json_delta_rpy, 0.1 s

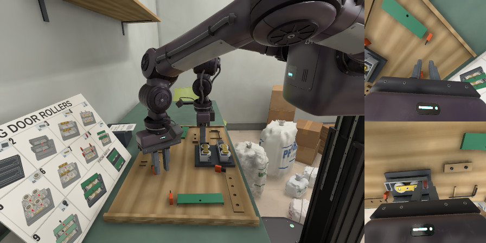R 434 -51 885, 0 0 -100, 1 -100 0, 16. L 559 175 903, 0 0 -100, 82 57 0, 18. Base. Camera 459 624 1221, 7 -93 -36, -100 -7 -4

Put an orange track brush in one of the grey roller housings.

{"right": {"grip": 0.21}}
